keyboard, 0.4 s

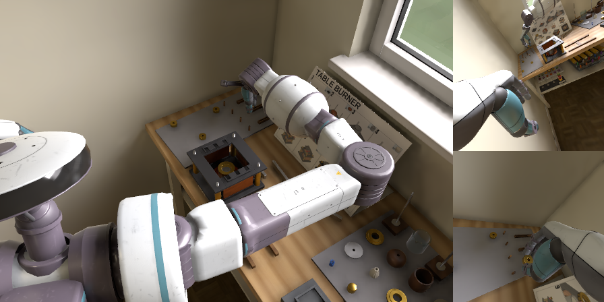R 82 970 1080, 0 100 1, 13 -1 99, 16, tips 21 40 152, 34 77 154, 9 76 154. L -578 845 716, 0 100 1, -75 1 -66, 58, tips 21 -19 153, 30 -97 154, 6 -97 155. Base. Camera 1100, 0 75 66, 100 0 0

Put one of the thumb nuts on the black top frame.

R> a25 r26 s63 q17 x15 L> x1
